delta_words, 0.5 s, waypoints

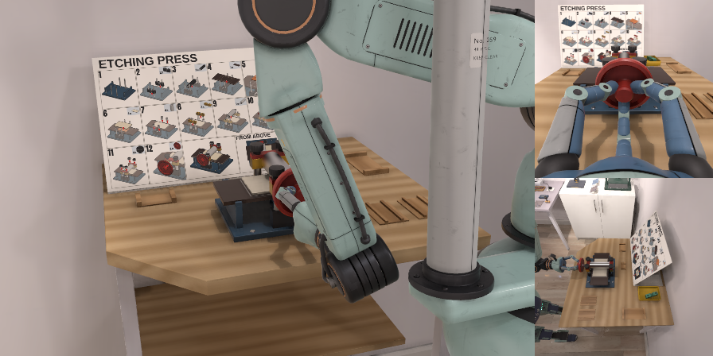R 48 392 915, -26 1 96, 83 51 22, 19, tips 0 -18 145, 16 10 145, -14 8 144. Base. Camera 482, -1 36 93, 100 2 0

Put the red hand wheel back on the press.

R left 2 away 4 tipaway 0 close 15t500523487i473481480m525486483 B500500500
